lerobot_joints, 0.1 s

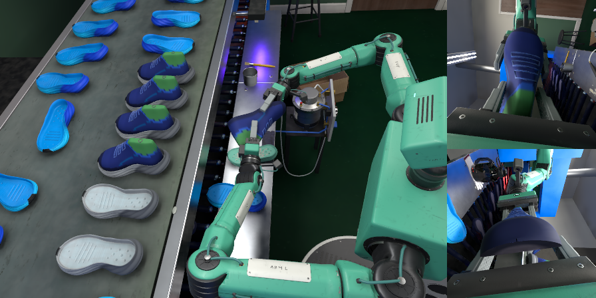R joints 81 77 -90 112 -5 43 -14, 535 -239 1041, 19 98 -9, -13 12 98, 90. L joints 92 19 -112 106 -71 -31 -117, 547 -180 1032, 25 -96 14, 11 -11 -99, 54. Torso joints 572. Base. Camera 254 540 1920, 32 -53 -78, -91 -39 -11
{"right_j1.pos": 80.8, "right_j2.pos": 76.8, "right_j3.pos": -90.0, "right_j4.pos": 111.8, "right_j5.pos": -5.4, "right_j6.pos": 43.3, "right_j7.pos": -13.9, "right_grip.pos": 81, "left_j1.pos": 92.0, "left_j2.pos": 19.4, "left_j3.pos": -111.7, "left_j4.pos": 106.3, "left_j5.pos": -70.5, "left_j6.pos": -31.1, "left_j7.pos": -116.7, "left_grip.pos": 49, "t1.pos": 572.1, "forward.pos": 0.0, "left.pos": 0.0, "turn_left.pos": 0.0}

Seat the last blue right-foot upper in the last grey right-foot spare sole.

{"right_j1.pos": 80.4, "right_j2.pos": 76.5, "right_j3.pos": -89.6, "right_j4.pos": 111.9, "right_j5.pos": -4.3, "right_j6.pos": 43.3, "right_j7.pos": -15.0, "right_grip.pos": 72, "left_j1.pos": 92.3, "left_j2.pos": 19.2, "left_j3.pos": -111.9, "left_j4.pos": 106.2, "left_j5.pos": -70.1, "left_j6.pos": -30.6, "left_j7.pos": -117.1, "left_grip.pos": 40, "t1.pos": 572.4, "forward.pos": -0.1, "left.pos": 0.4, "turn_left.pos": 0.0}
